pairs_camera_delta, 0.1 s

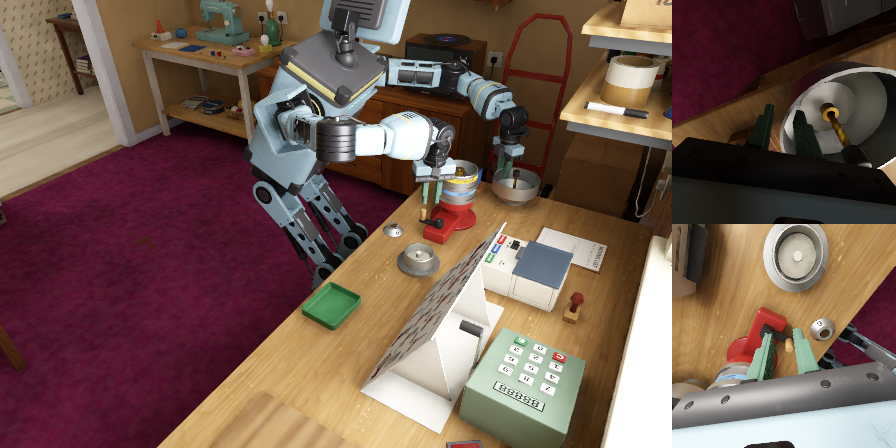R 276 -73 1393, 2 81 58, -100 7 -6, 25. L 597 -184 1703, 3 81 58, 35 53 -77, 26. Base. Camera 1687, -3 -81 -58

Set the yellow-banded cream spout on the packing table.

R: position x=+16 y=-44 z=+21 rotation rx=+0.1 ry=+1.3 rz=+0.8 grip=-3 | L: position x=+0 y=+0 z=+1 | base forward=+0 left=+0 turn_left=+0.0
